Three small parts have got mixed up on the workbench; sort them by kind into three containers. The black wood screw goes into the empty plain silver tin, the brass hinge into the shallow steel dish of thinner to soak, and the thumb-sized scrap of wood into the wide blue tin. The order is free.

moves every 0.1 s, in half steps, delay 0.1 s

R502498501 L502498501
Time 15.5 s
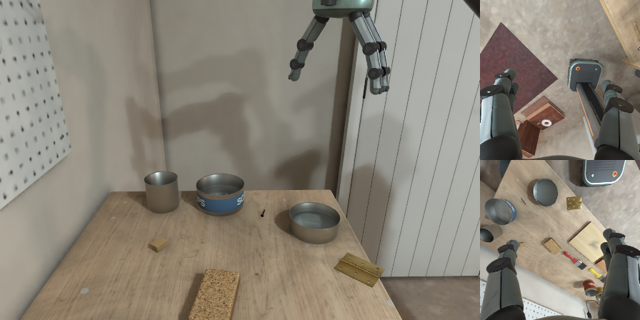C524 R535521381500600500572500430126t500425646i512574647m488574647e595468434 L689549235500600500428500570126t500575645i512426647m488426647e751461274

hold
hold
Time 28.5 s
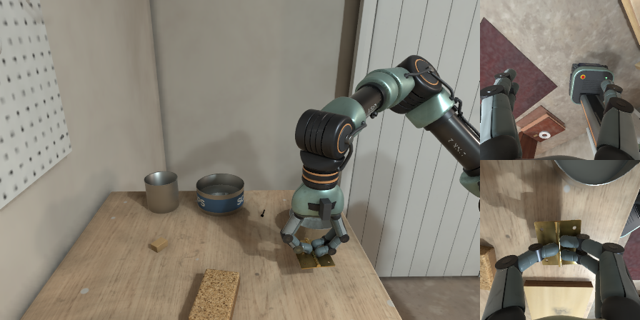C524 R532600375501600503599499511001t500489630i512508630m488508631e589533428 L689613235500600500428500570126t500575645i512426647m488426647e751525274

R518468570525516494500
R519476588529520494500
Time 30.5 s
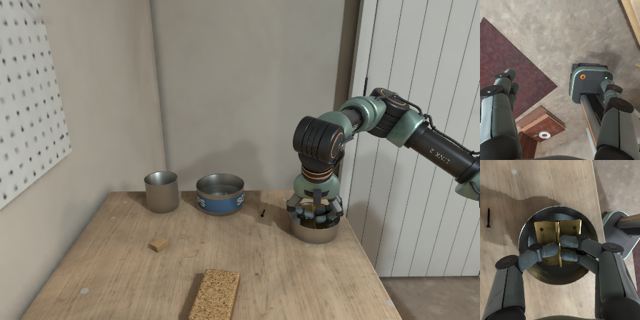C524 R540604408512593536599493485001t500489630i512507631m488508631e586553447 L689613235500600500428500570126t500575645i512426647m488426647e751525274

hold
hold
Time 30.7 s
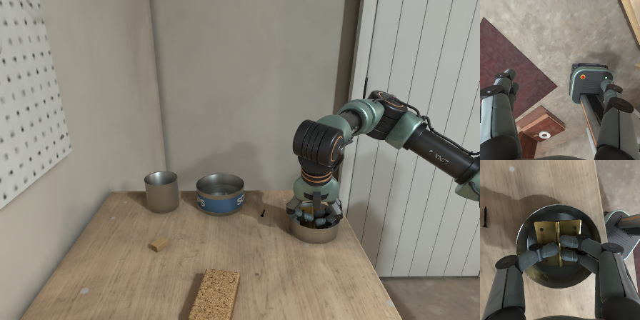C524 R540605408512593536599493485001t500489630i512507631m488508631e585555448 L689613235500600500428500570126t500575645i512426647m488426647e751525274

hold
R504498502t500503498i500498499m500497499
Rt500500499i500499500m500499500
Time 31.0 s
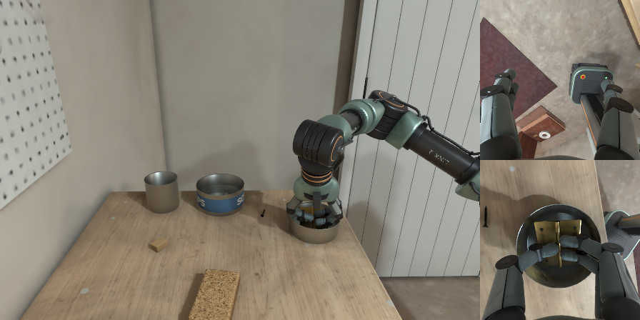C524 R540605408512593536599493485001t500489630i512507631m488508631e585555447 L689613235500600500428500570126t500575645i512426647m488426647e751525274

R502498501t500498500i500502500m500502500
Rt500497500i500503500m500503500
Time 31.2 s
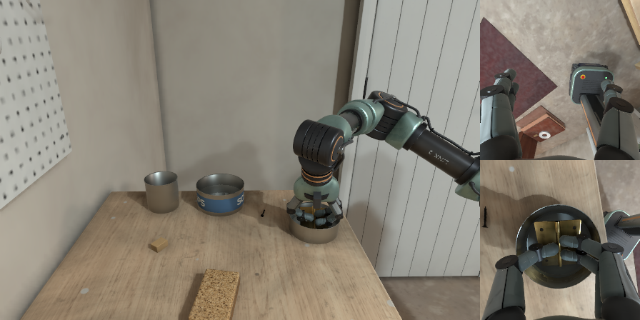C524 R540605408512593536599493485001t500489630i512507631m488508631e585555448 L689613235500600500428500570126t500575645i512426647m488426647e751525274

Rt500494500i500507500m500507500
Rt500496500
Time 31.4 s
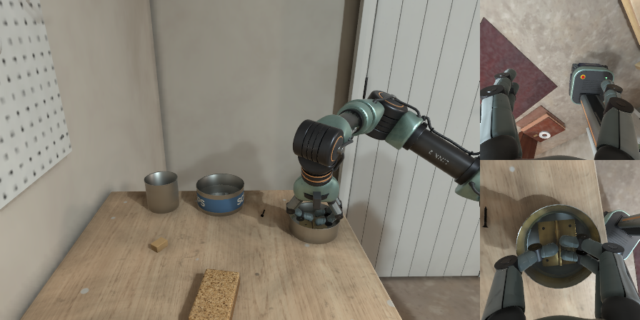C524 R540605408512593536599493485003t500488630i512508631m488509631e585555448 L689613235500600500428500570126t500575645i512426647m488426647e751525274

hold
hold
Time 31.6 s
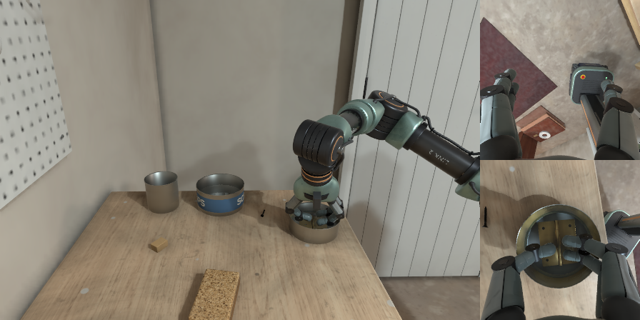C524 R540605408512593536599493485010t500485630i512512631m488512631e585555448 L689613235500600500428500570126t500575645i512426647m488426647e751525274

hold
hold
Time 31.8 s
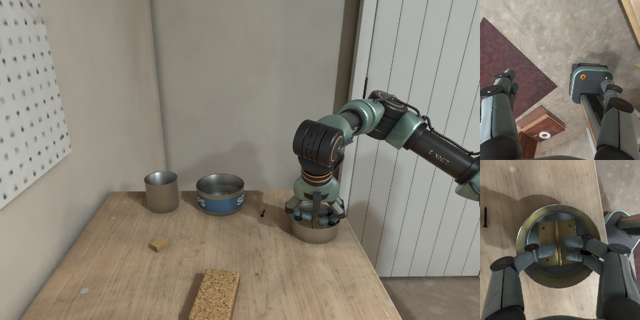C524 R540605408512593536599493485012t500484630i512514631m488514631e585555448 L689613235500600500428500570126t500575645i512426647m488426647e751525274

R502490501497500501500
R502476501495500502500
